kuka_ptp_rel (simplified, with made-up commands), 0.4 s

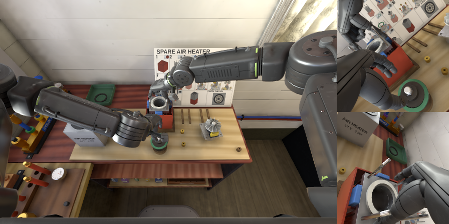R joints 100 19 -118 90 93 -27 6, 543 39 974, 4 0 -100, 44 90 2, 59, tips 13 -9 104, 13 87 104, 5 37 62, -8 34 54, -18 33 49. L joints 93 35 -116 136 34 -72 110, 397 41 955, -2 -14 -99, -99 14 1, 44, tips 13 -11 105, 20 -68 105, 5 -68 105, -8 -34 56, -18 -33 50. Torso joints 770. Base. Head 0 53. Camera 129 0 1432, 60 0 -80, 0 -100 0

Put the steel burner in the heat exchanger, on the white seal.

R: PTP_REL {A1 2.18, A2 -0.01, A3 -0.41, A4 0.59, A5 2.47, A6 -0.35, A7 -0.72}
R: GRIP(59.0)
R: SET_ring({ring_x 0.0, ring_y 0.3, ring_z 1.1})
L: PTP_REL {A1 -0.59, A2 -0.52, A3 -0.04, A4 -0.46, A5 -0.48, A6 -0.13, A7 0.23}
L: GRIP(44.2)
SET_torso({t1 -1.3})
